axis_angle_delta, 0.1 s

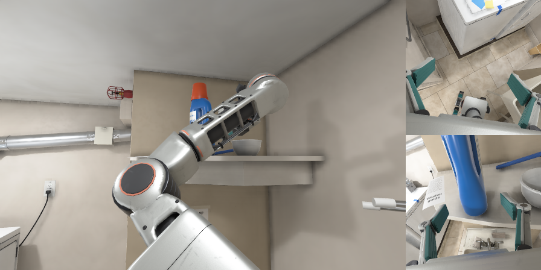R 396 -688 1594, 80 -52 -30, -55 -84 0, 110. L 429 289 1518, 54 0 -84, 11 -99 7, 144. Camera 83 -75 1517, 50 -86 12, -86 -50 0

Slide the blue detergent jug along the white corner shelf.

right position: -4.4 2.9 1.7; rotation: 0.66 0.73 0.17 0.5
left position: 0.0 0.0 0.0; rotation: -0.58 -0.68 -0.44 0.1
